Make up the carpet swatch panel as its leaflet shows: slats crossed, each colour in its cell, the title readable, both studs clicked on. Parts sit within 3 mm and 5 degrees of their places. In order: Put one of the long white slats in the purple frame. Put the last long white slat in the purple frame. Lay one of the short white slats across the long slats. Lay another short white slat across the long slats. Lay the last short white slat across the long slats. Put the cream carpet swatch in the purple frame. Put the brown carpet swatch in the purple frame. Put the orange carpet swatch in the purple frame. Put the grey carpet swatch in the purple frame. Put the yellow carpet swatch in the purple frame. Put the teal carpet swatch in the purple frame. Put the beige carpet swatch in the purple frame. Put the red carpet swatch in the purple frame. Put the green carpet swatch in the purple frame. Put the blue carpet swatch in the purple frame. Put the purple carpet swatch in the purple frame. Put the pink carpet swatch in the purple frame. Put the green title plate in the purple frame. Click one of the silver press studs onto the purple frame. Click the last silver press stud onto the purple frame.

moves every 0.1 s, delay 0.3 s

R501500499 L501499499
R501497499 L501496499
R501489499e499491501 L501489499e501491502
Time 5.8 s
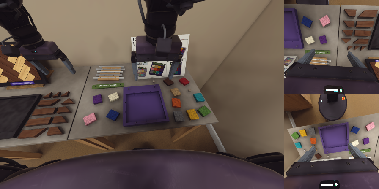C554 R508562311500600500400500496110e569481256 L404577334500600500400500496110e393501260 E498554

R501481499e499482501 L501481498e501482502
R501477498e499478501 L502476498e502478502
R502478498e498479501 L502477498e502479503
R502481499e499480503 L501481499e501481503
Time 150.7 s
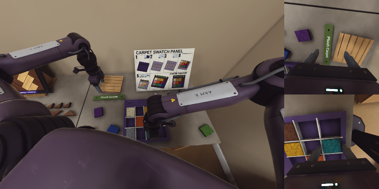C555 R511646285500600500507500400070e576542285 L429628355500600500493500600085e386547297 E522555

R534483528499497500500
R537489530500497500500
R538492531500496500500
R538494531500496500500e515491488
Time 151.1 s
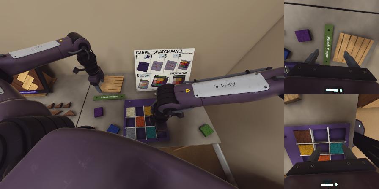C555 R520637293500600500511500401070e583534280 L429628355500600500493500600085e386547297 E522555

R537496531500496500500
R538497531501496499500
R538498531501496499500
R537499531500497500500
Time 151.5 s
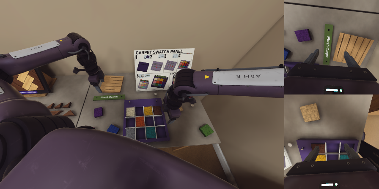C555 R537634307500600500517500401084e592530273 L428628355500600500493500600085e385547297 E522555

R535501529500497500500
R529503524500497500500
R522505517501498500500e496502504
R513507509501499500500
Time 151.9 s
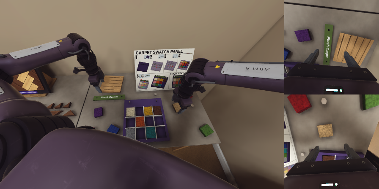C555 R553634321500600500522500402084e596529270 L428628355500600500493500600085e385547297 E522555

R505508503
R501508499
R500506499
R500505499
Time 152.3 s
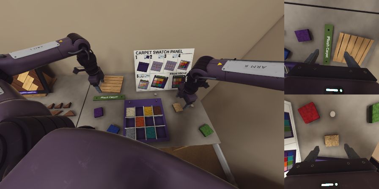C555 R561637328500600500525500403084e596531271 L428629355500600500493500600085e385547297 E522555

R501504499
hold
hold
R500500498
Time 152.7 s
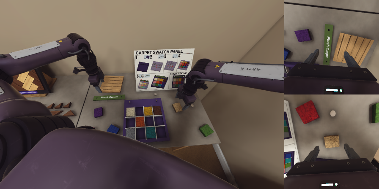C555 R561640328500600500525500403084e595533272 L428629355500600500493500600085e385547297 E522555

R500506498
R501514497
R501520498
R501523498
R500520499
